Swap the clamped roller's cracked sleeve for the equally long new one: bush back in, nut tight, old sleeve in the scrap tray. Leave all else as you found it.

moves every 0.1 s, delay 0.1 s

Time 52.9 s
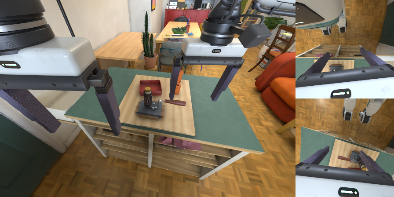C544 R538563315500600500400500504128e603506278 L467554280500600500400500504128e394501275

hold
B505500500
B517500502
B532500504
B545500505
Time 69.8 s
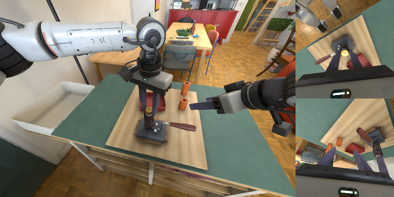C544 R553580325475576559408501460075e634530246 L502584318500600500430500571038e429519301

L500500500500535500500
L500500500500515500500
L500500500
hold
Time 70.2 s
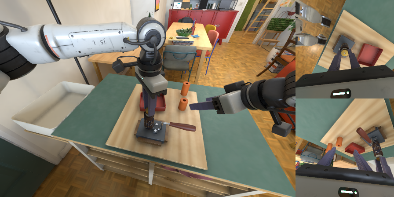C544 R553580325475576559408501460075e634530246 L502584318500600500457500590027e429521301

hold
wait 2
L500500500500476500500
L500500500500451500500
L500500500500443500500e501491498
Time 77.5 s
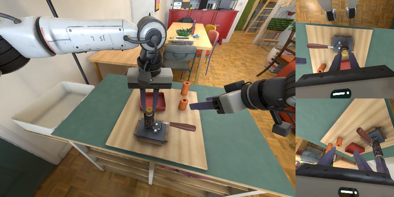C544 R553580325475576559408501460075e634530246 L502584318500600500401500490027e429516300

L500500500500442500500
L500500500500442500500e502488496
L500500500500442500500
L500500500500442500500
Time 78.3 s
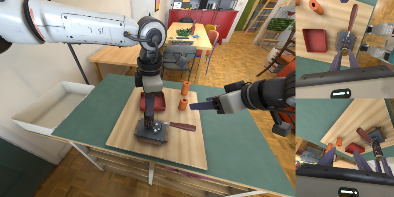C544 R553580325475576559408501460075e635530246 L502584318500600500528500404027e431506296

L500500500500442500500
L500500500500442500500e506485493
L500500500500442500500
L500500500500442500500
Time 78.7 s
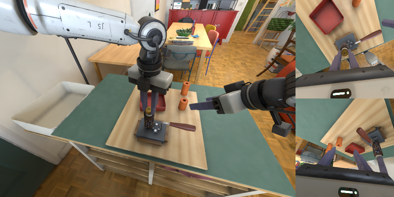C544 R553580325475576559408501460075e634530246 L502584318500600500592500460027e433501294

L500500500500442500500
L500500500500442500500
L500500500500442500500e512483489
L500500500500442500500
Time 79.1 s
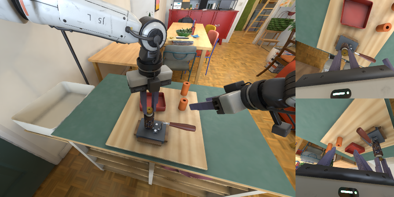C544 R553580325475577559408501460075e634530246 L502584318500600500584500554027e437493289

L500500500500442500500
L500500500500446500511
L500500500500465500500
L500500500500489500500
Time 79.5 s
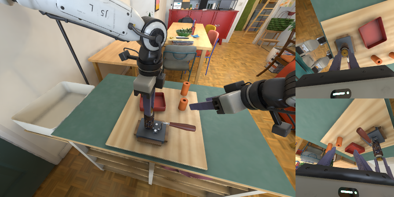C544 R553580325475576559408500460075e634530246 L502584318500600500519500598027e441487285

L500500500500520500500
L500500500500545500500
L500500500500556500500
L500500500500558500500
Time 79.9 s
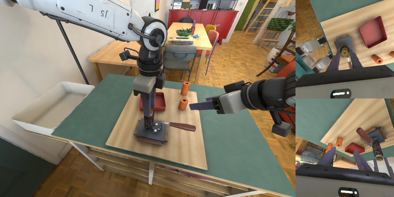C544 R553580325475576559408500460075e634530246 L502584318500600500545500589038e439490287

L500500500500558500500
L500500501500558500500
L500501501500558500500e494512507
L500501500500558500500
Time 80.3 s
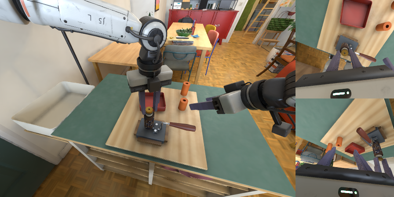C544 R553580325475576559408501460075e634530246 L502584318500600500599500511038e434498292

L500500499500558500500
L500500500500558500500
L500500500500558500500
L500500500500558500500
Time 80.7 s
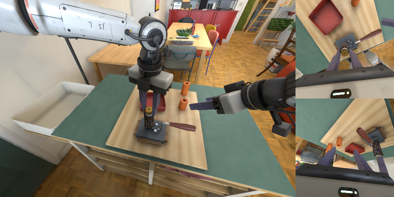C544 R553580325475576559408500460075e634530246 L502584318500600500572500431038e432504296

L500500500500558500500e496510504
L500500500500558500500
L500500500500558500500
L500500500500557500500
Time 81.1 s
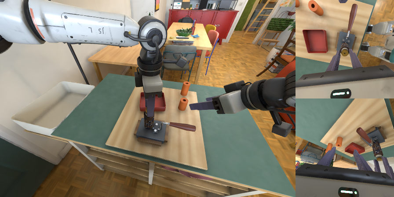C544 R553580325475576559408500460075e634530246 L502584318500600500504500400038e431508297

L500501500500557500500e498508503
L500501500500558500500
L500500500500558500500
L500500500500558501500
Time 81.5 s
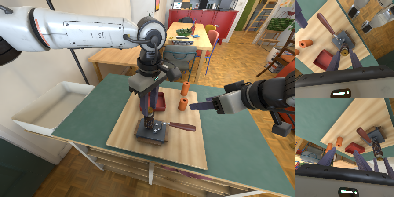C544 R553580325475576559408501460075e634530246 L502584318500600500426501433038e429513299

L500500500500558501500
L501500500500558500500
L500500500500558500500e500506502
L499500500500558500500
